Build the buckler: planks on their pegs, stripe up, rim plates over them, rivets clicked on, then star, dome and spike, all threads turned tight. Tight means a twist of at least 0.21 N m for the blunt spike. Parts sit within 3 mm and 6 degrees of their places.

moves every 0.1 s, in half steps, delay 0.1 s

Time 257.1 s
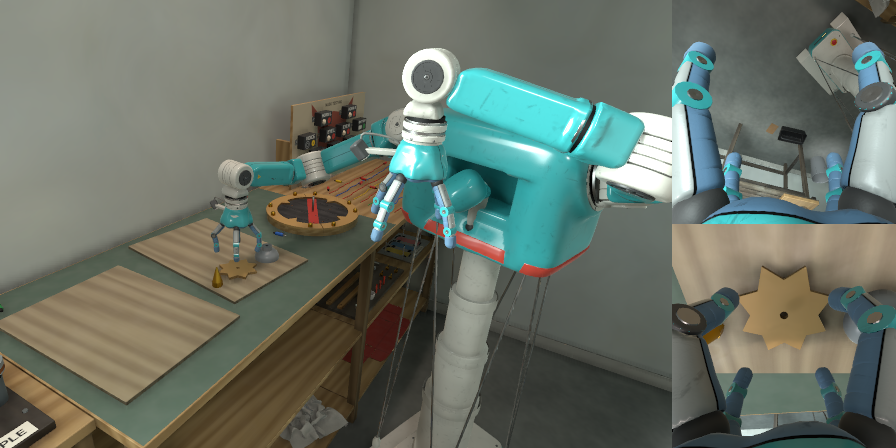C523 R441645526500600499599500517094t500446623i554500623m500554623r446500623e489600581 L533565407499600500435499576126t500573623i573500623m500427623r427500623e601531388

R502508502
R502522500
R504534500502498500500
R504542500
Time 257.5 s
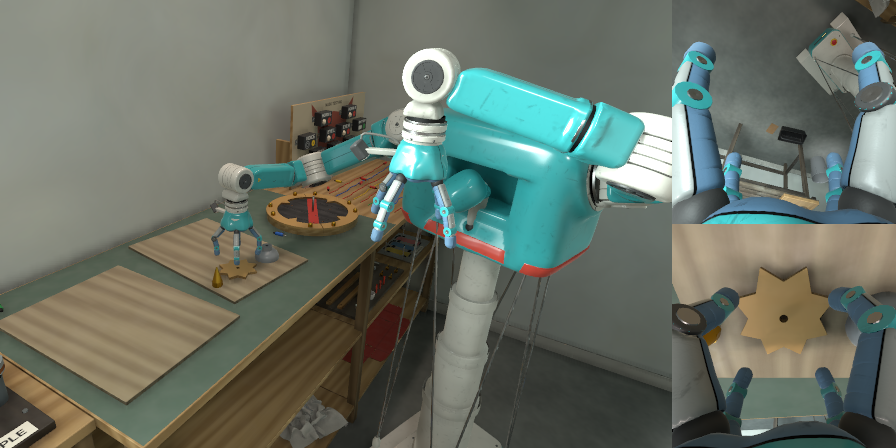C523 R441648526500600500598500517094t500446623i554500623m500554623r446500623e489601581 L533565407499600500435499576126t500573623i573500623m500427623r427500623e601531388

R502542500
R502538500
R502530502
R502522502
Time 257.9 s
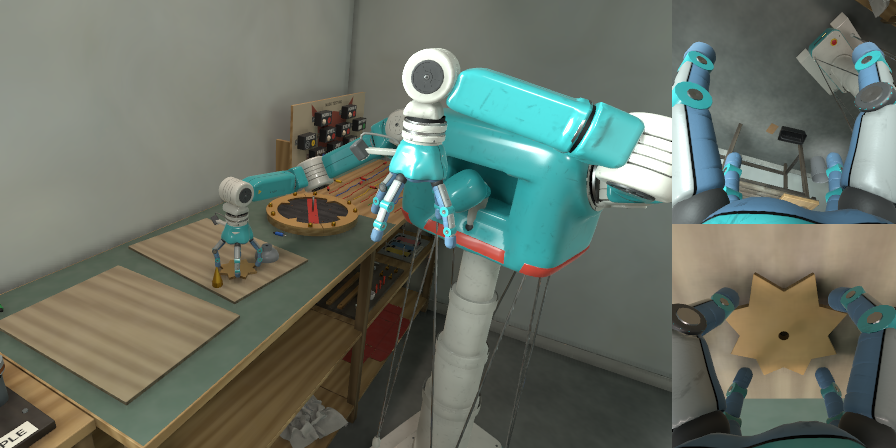C523 R442657526500600500598500518094t500446623i554500623m500554623r446500623e491604579 L533565407499600500435499576126t500573623i573500623m500427623r427500623e601531388

hold
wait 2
Rt500507500i497500500m500496500r504500500
Rt500515500i489500500m500488500r512500500
Ri489500500
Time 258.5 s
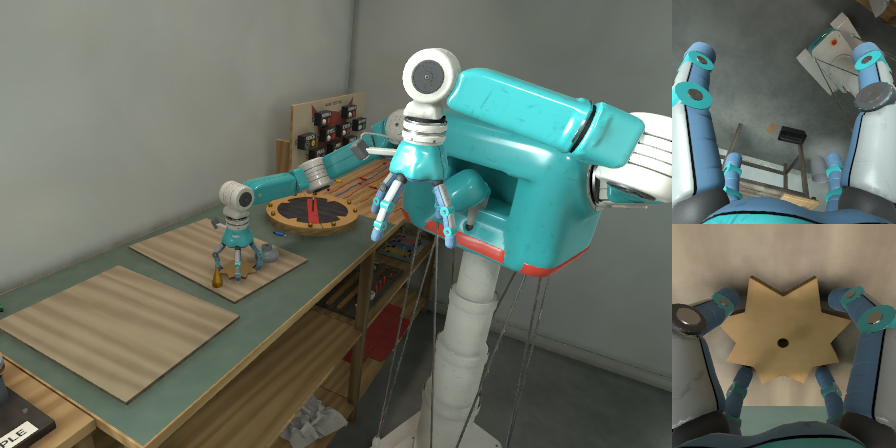C523 R442659526500600500598500518093t500447623i554500623m500554623r446500623e491605579 L533565407499600500435499576126t500573623i573500623m500427623r427500623e601531388

Rt500508500i489500500m500488500r512500500
Rt500493500i499500500m500499500r501500500
Rt500498500i493500499m500492500r507500500
Rt500504499i486500498m500485499r514500499
Rt500510499i481500497m500481498r519500498
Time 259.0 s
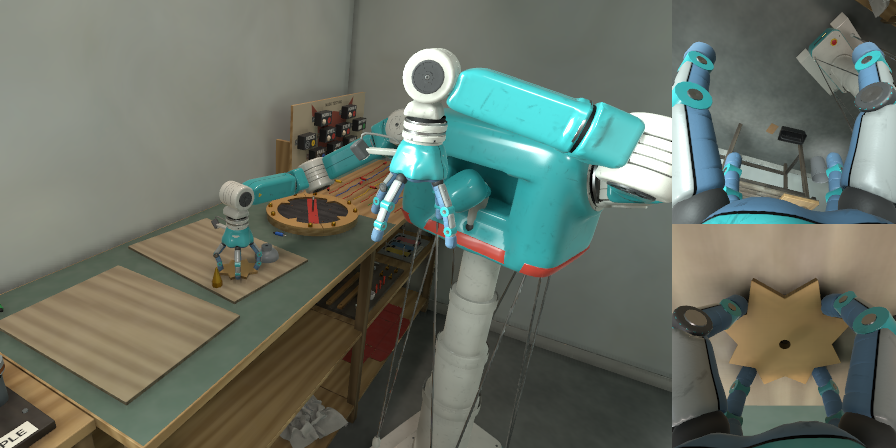C523 R442659526500600500598500518082t500453623i547500623m500548623r452500623e491605579 L533565407499600500435499576126t500573623i573500623m500427623r427500623e601531388

Rt500509499
R500488502
R502470504e498496502
R505444510500504500500e497488512
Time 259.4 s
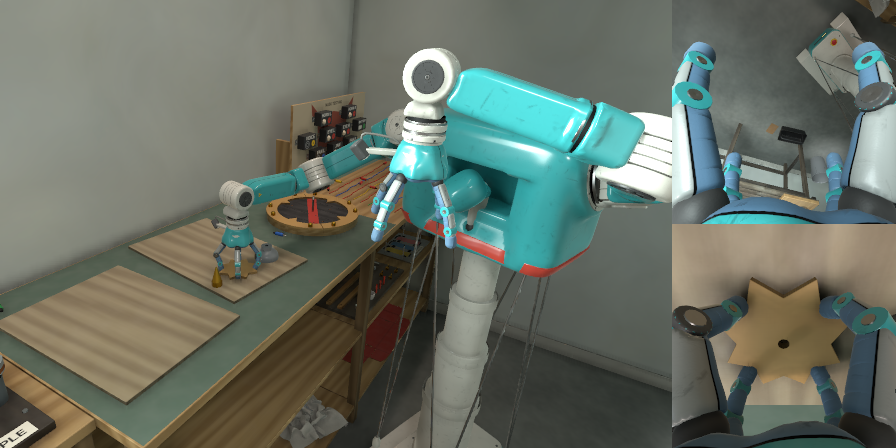C523 R442659526500600500598500518077t500454623i545500623m500545623r454500623e491605579 L533565407499600500435499576126t500573623i573500623m500427623r427500623e601531388

R512428523500508500500e498482528
R524436550500516500500e509478553
R537456573500522500500e519468583
R544472594500530500500e537466599
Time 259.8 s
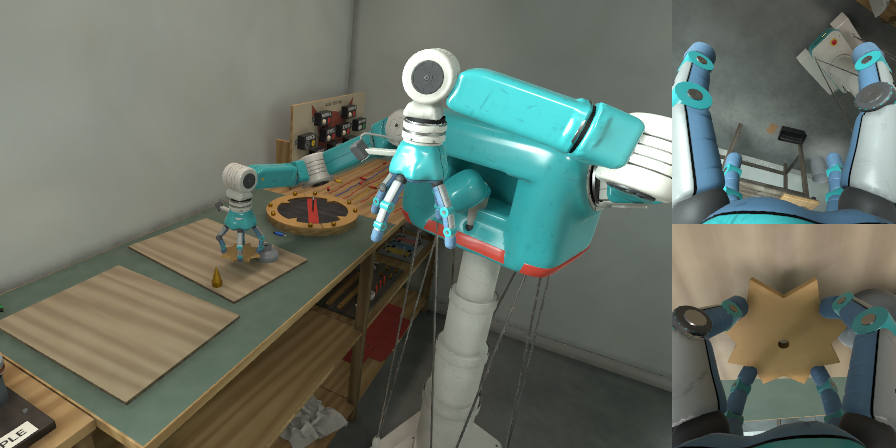C523 R444647531500600500599500512077t500454623i545500623m500545623r454500623e492601586 L533566407500600500435499576126t500573623i573500623m500427623r427500623e601531388

R551482606500534500500e553474600
R554486612500536500500e567478597
R554486616500536498500e576478592
R554486616500536498500e584478585
